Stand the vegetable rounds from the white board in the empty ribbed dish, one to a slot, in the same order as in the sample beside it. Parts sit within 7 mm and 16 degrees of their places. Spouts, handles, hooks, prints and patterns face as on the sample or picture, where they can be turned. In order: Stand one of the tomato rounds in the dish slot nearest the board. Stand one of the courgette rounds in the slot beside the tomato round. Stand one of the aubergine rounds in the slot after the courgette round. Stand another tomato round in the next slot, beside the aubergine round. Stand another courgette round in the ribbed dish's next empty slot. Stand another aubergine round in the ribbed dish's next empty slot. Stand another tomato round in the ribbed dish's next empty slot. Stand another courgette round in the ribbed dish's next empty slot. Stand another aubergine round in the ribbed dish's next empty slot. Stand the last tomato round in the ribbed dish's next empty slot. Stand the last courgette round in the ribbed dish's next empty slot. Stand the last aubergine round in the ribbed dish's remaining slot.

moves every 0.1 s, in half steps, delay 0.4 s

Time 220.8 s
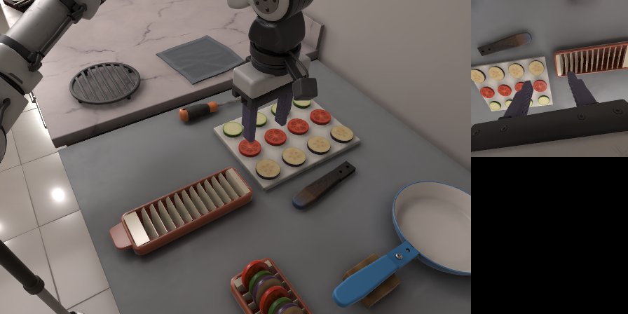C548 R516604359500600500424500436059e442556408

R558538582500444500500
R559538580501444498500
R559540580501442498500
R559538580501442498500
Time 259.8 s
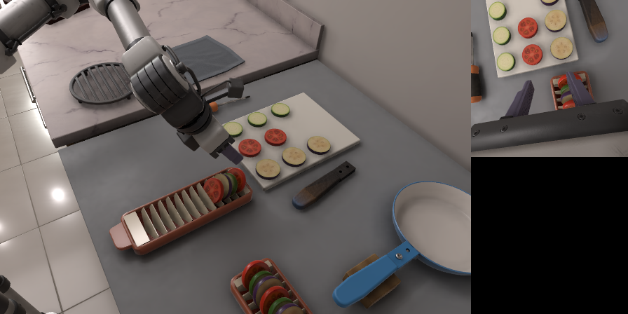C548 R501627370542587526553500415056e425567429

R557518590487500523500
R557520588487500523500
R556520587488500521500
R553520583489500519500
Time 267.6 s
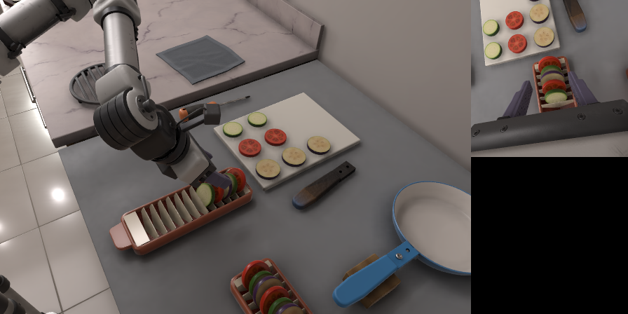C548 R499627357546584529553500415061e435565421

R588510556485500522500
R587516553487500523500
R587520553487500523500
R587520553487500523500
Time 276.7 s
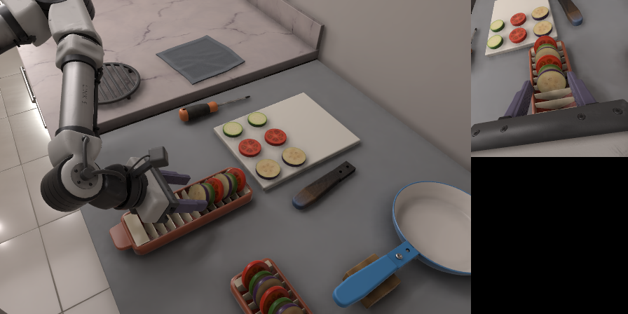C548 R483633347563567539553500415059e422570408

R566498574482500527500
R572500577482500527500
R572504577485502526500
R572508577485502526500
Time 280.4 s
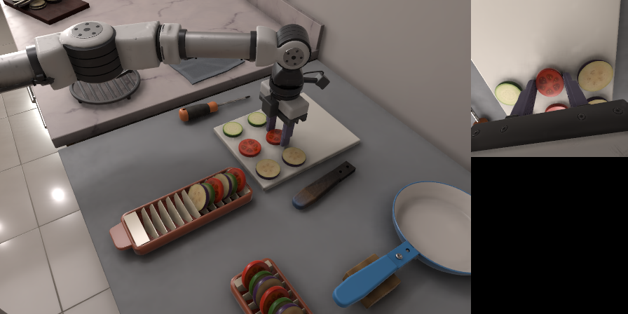C548 R528645396500600500553500415045e438587390

R459462480511500483500
R441478471511500481500
R424486463512500479500
R415488455512500479500
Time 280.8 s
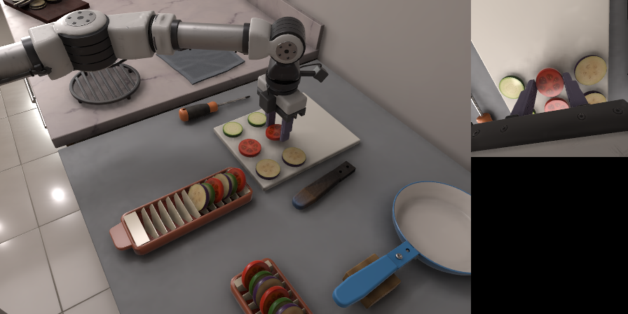C548 R526638395507600504553500415045e432583399

R410488452513500477500e427482558
R410488452513500477500
R410488452514500476500
R410488452516500477500
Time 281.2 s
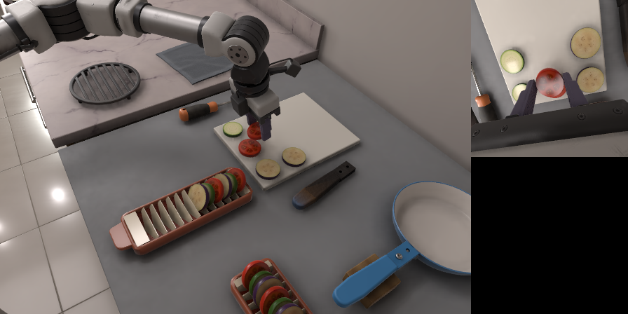C548 R514634389520597512553500415045e420579412

R410488452515500478500
R412486453513500477500
R415488455512500479500
R423490461511500481500
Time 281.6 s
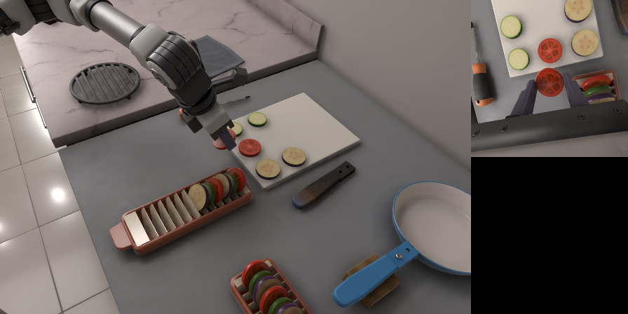C548 R492631378538590523553500415045e403573424

R441492469510500485500
R463494480507500490500
R481498489504500495500
hold
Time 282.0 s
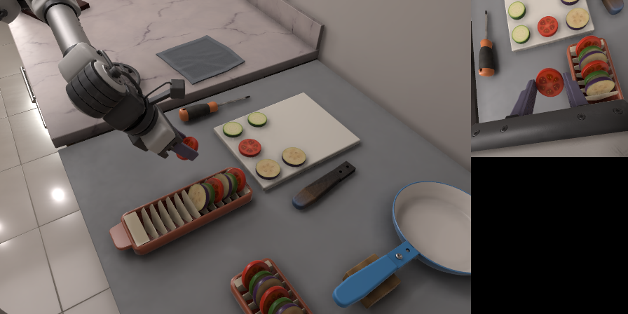C548 R475629368551580531553499415045e397568426

hold
hold
R509500491501500498500
R519502480503500493500
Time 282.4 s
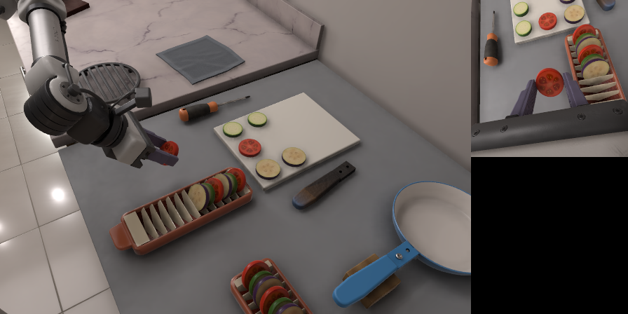C548 R469628366555576534553500415045e397567425

R536506462509500486500
R551508449511500481500
R559508442513500477500
R557510443513500477500
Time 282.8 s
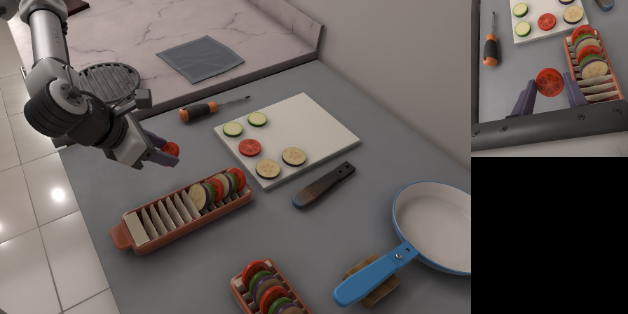C548 R471628364557575535553500415045e400567424

R539516452511500483500
R521522466508500488500
R502528479
R489534486
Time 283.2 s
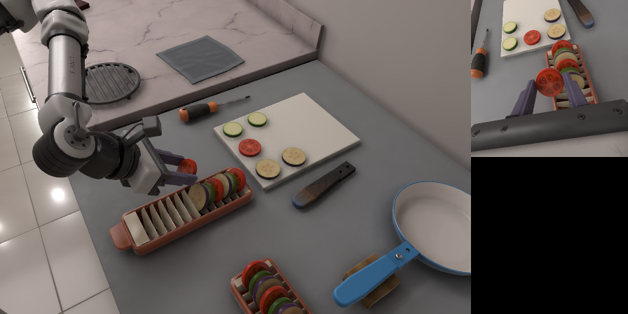C548 R481630354565564540553500415045e413568415

R485532490e512498484
R486526493500500500511e511480481
R491516496e508478484
hold
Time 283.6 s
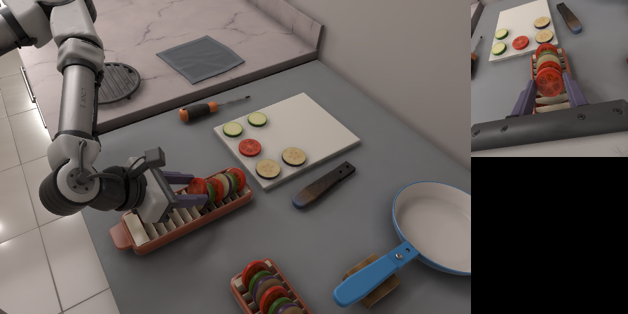C548 R484636347570557543553500415045e425573406

hold
hold
hold
hold
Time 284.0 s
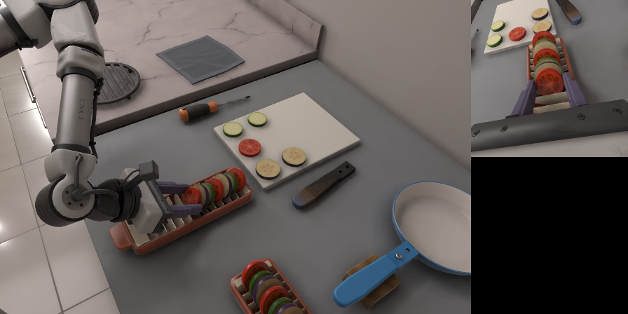C548 R482639346570557543553500415049e427570403

hold
R495492496498500504500
R488484492495500506500
R485468490490500515500
R484456492487500523500
R492450503485500526500
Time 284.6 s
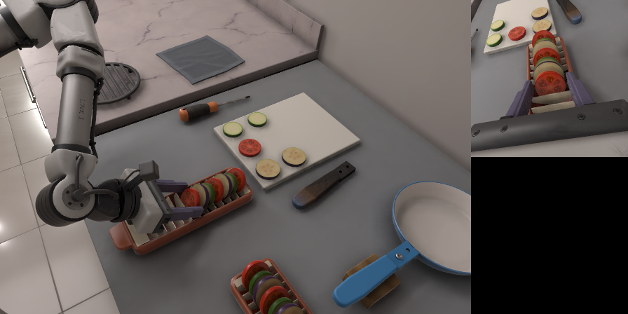C548 R482639347569558543553500415056e427570403

R504456515482500527500
R524474543483500525500
R540490568484500523500
R549498586486500524500
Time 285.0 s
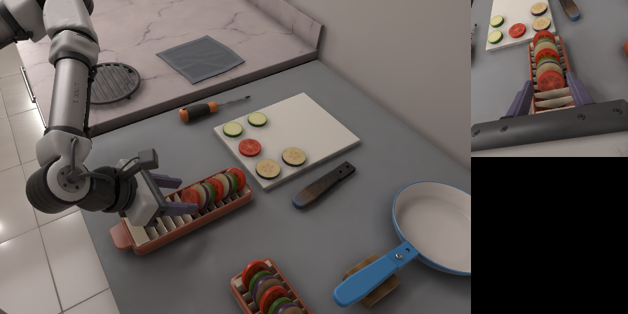C548 R479633345563567539553500415056e423567405

R552498590486500524500
R554500591487500523500
R554502591485500522500
R551506591485500522500
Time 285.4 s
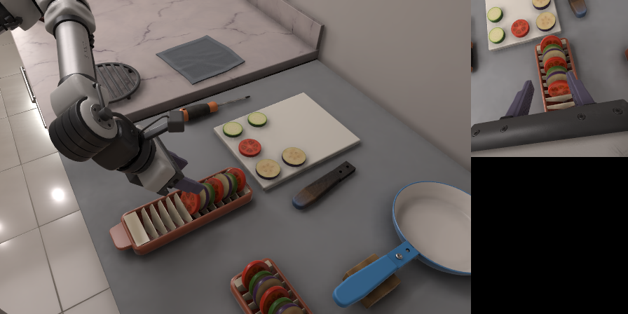C548 R485627355548583530553500415056e412567416

R552510590487500523500
R552514590487500523500
R551520587487500523500
R551522587487500523500
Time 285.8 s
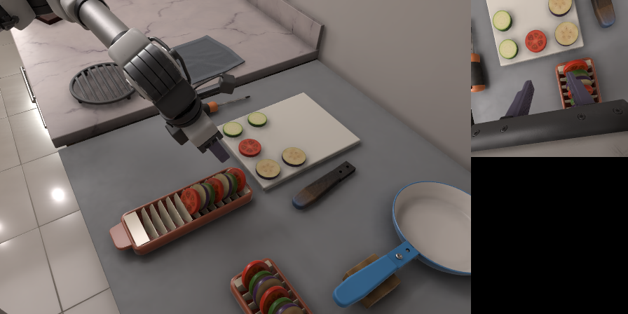C548 R496627374533592520553500415056e408571420

R551520587487500523500
R548518581488500521500
R543518572489500517500
R530514552491500514500
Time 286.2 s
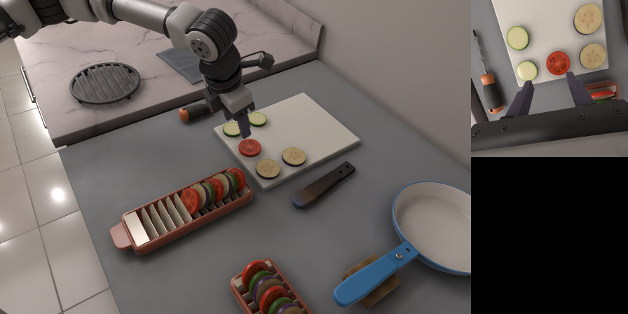C548 R507631392517598511553500415056e414576417

R517508533496500509500
R508502515
hold
hold
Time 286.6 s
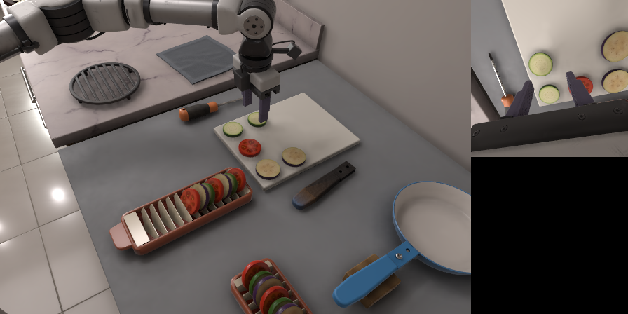C548 R516635408503600501553500415056e426581407

hold
R500518500
R500538500
R500548500
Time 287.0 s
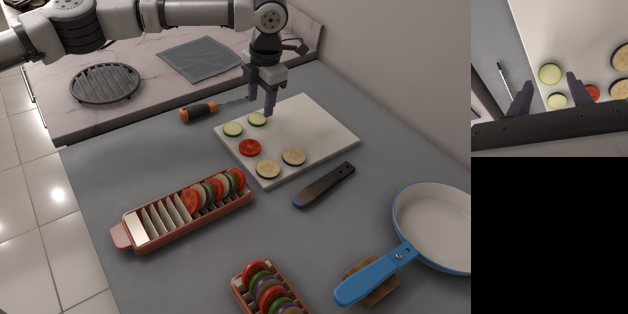C548 R518635411500600500553500415056e428581404

R502540501
R500524500
hold
R500500500
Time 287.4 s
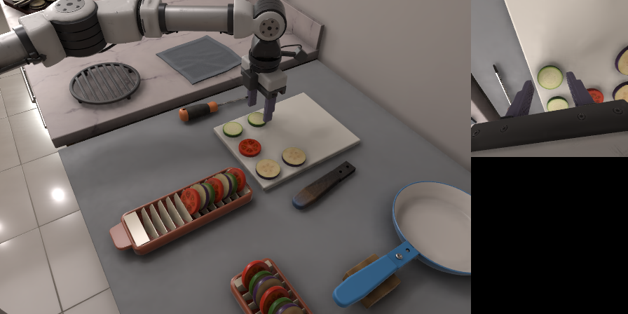C548 R518640411500600500553500415056e428583405

R500498500500500500488
R500500500
hold
hold
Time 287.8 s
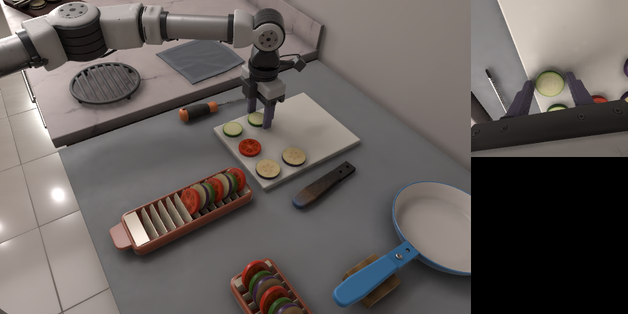C548 R518645411500600500553500415056e428585405

hold
hold
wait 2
R500488500502500496500
R498474499503500493500
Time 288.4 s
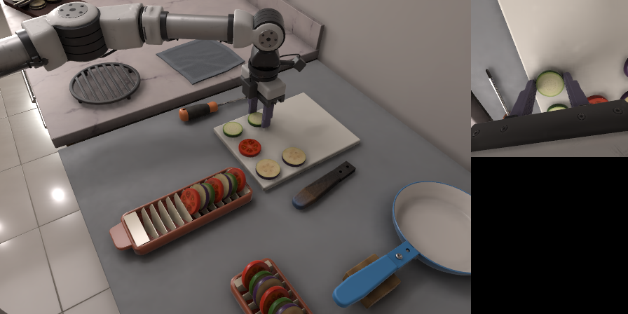C548 R518645411500600500553500415046e428585405

R490458493507500490500
R479454479509500486500
R459462460511500481500
R438478444512500479500
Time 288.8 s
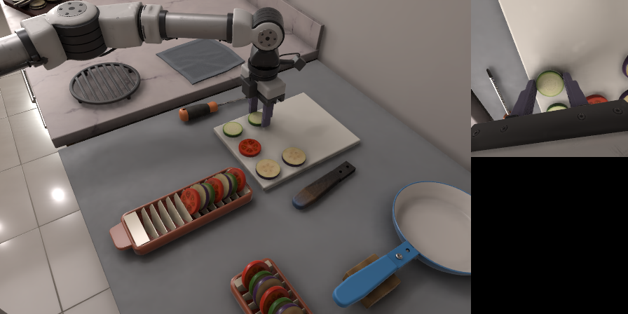C548 R518642411502600501553500415045e426584407

R426486433513500477500
R422488427513500477500e426482547
R420488426513500477500
R420490426513500477500
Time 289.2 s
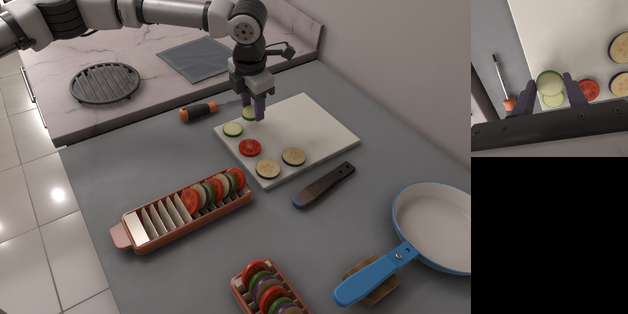C548 R510635404515598509553500415045e413578418

R422490427515500478500
R422490427515500478500
R422490427513500477500
R424490428513500477500
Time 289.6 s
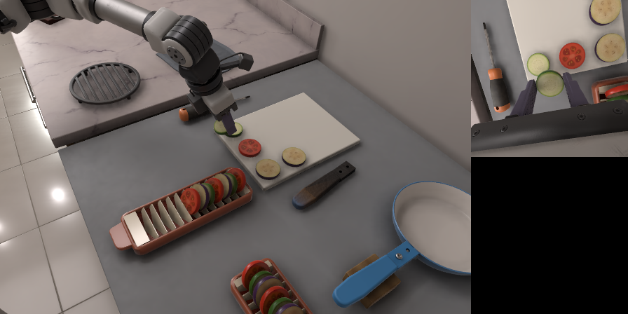C548 R493632389531593519553500415045e399573426

R428490432512500479500
R435490437511500481500
R451492454509500486500
R471496473506500492500
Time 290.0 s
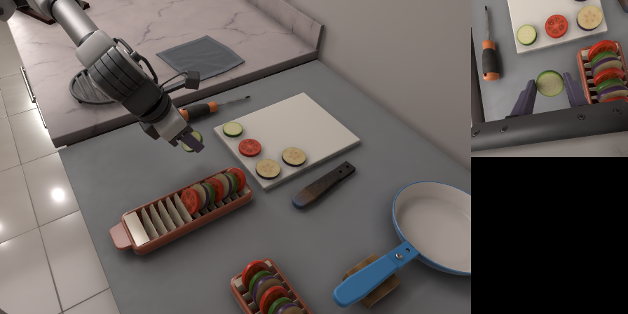C548 R479630375544585527553500415045e395569427

R488500488
hold
hold
R500500500
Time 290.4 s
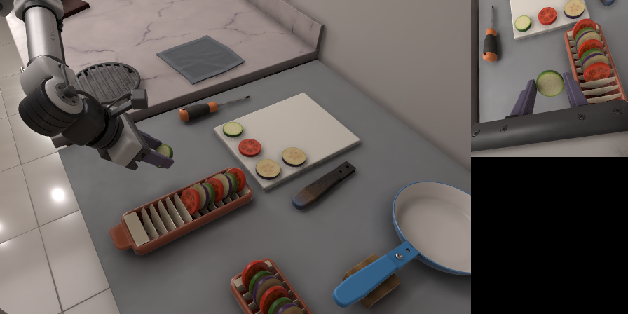C548 R466628364555577534553500415045e398565424

R501500498
R509500491502500496500
R518502482503500493500
R534506466509500486500
R550506451511500481500
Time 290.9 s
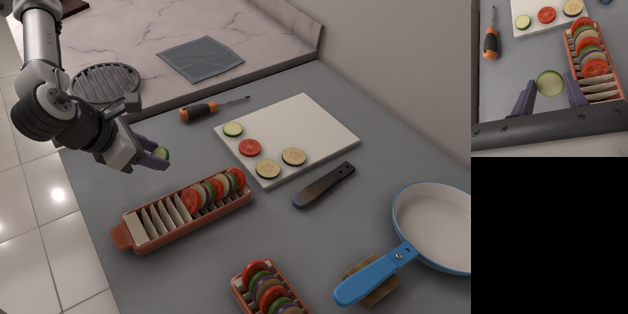C548 R466628363554577534553500415045e398564424

R558508439513502477500
R556508440513500477500
R539514452511500483500
R521522466508500488500
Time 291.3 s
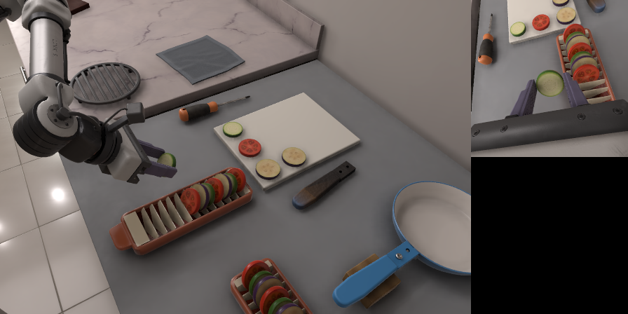C548 R473629357561570538553500415045e410565417

R503530479
R491532487
R485532490e512512488
R486528493500500500507e511498486
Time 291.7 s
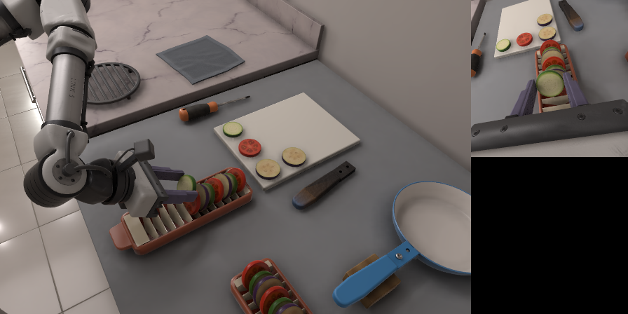C548 R481632347569558543553500415045e424568405

R492516494e509490486
Re503492493
hold
hold
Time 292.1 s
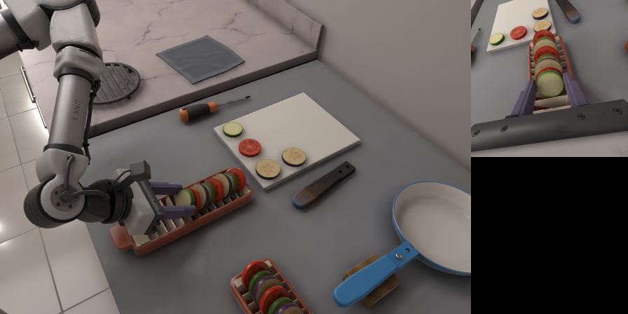C548 R479638345569558543553500415046e427571403

hold
R493492497498500504500
R486482493494500508500
R485464490489500517500
R486452493486500524509
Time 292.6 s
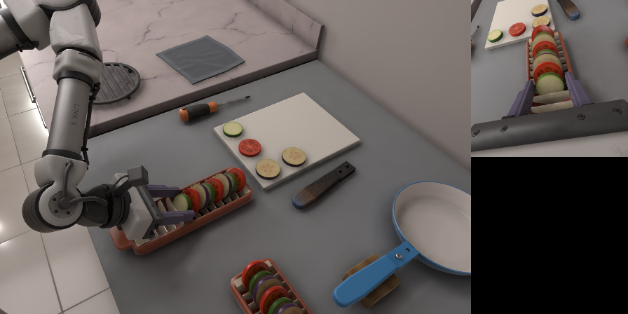C548 R478640344569557544553500415052e428570401

R502450501482500527500
R520460514482500527500
R551476533484500523500
R577490548487500523500
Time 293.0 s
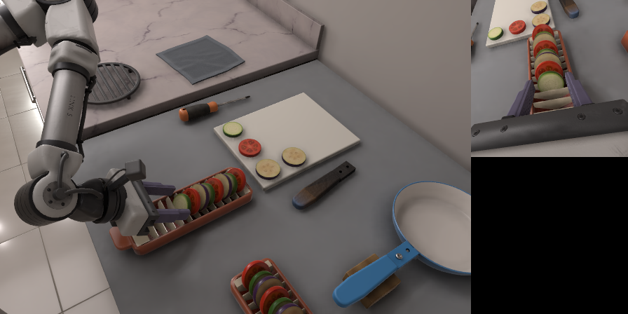C548 R476634342564565540553500415052e424567404

R590498557488500521500
R594502559488502521500
R594504559486500520500
R594506559486500520500
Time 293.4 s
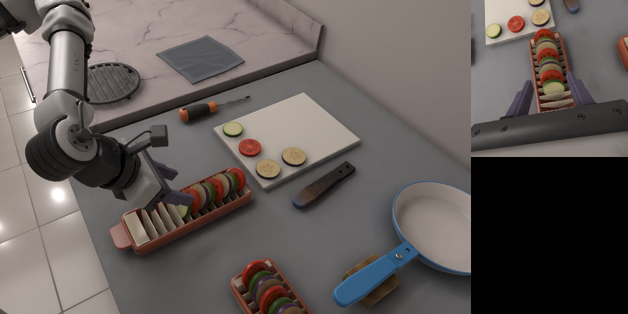C548 R482627347551580532553500415061e418567411

R593512556488500521500
R593516556488500521500
R591520555489500519500
R590522557489500519500
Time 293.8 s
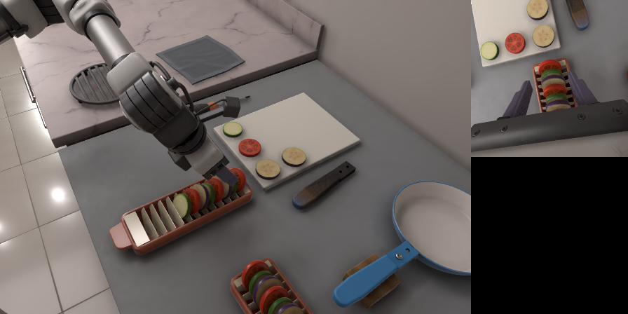C548 R502628359537590523553500415061e420571411

R584522552489500517500
R576520546489500517500
R557516534492500512500
R538510523497500507500
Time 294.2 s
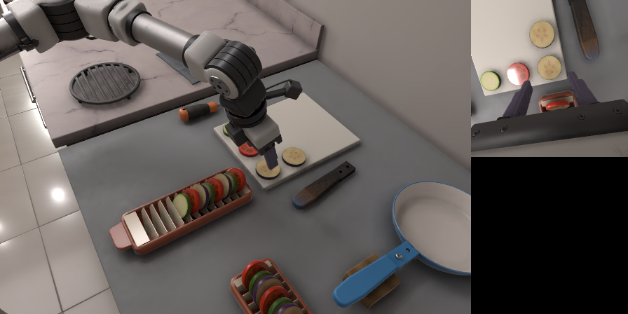C548 R521631371524596515553500415061e429577402

R519506511500500504500
R507502503
hold
hold
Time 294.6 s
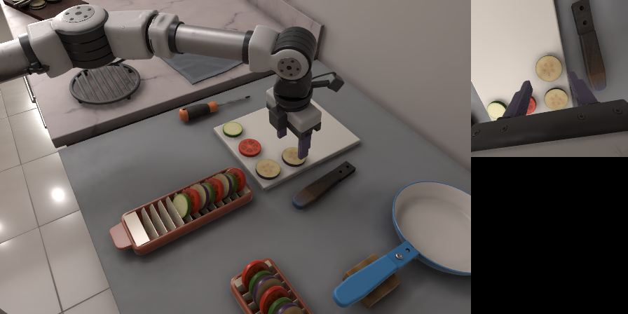C548 R535635380513599507553499415061e439581387

R501520498
R501538498
R503548499
R502540501
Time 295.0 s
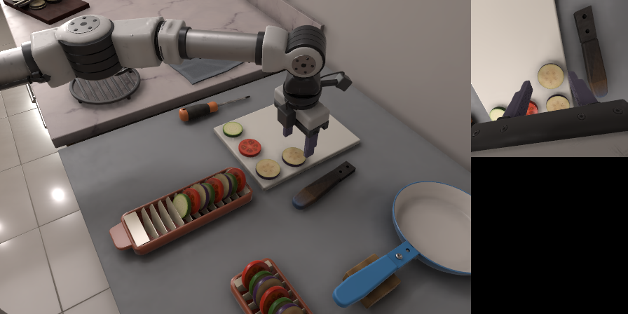C548 R537635381512599507553500415061e440582385

R501524498
R500508500
hold
R500500500500502500488
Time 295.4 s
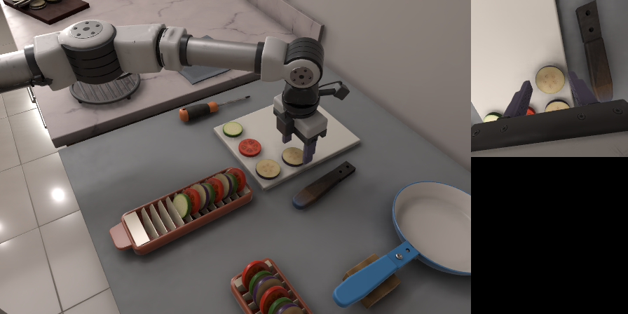C548 R537641381512599508553500415061e440584385

hold
hold
hold
hold
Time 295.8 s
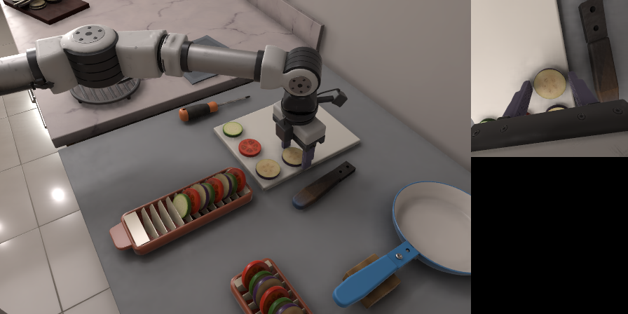C548 R537644381512599508553500415061e440586385

hold
hold
R500488500502500496500
R496470498503500493500
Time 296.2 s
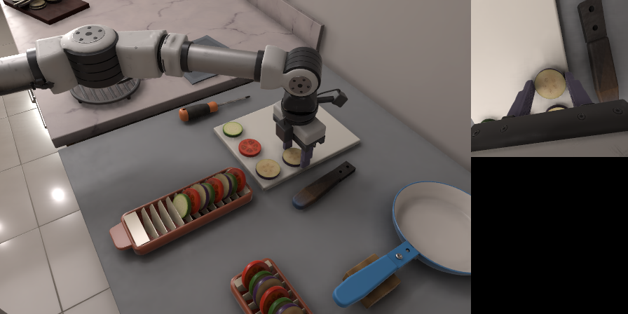C548 R537644380512599507552500415051e440586385

R482452496506500487500
R462442491509498486500
R435446486510498485500
R415458479510500485500
R399470475510500485500
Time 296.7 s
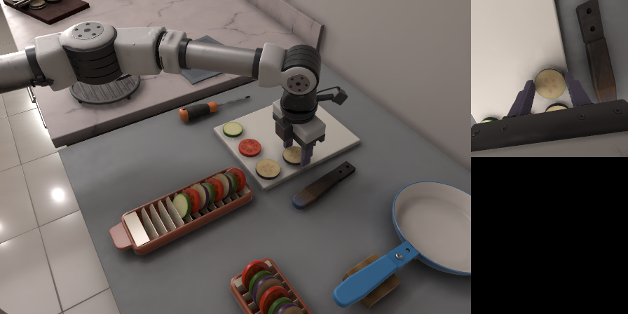C548 R537640380515598509552500415051e437583391

R393476473510500485500
R391484472511500483500e428476561
R391492472511500483500
R391498472510500485500
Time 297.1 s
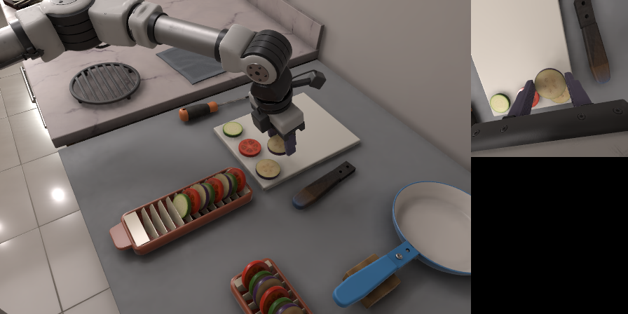C548 R525631377525596515553500415051e427576404

R391500472510500485500
R390502471511500483500
R391502472511500483500
R395500474510500485500
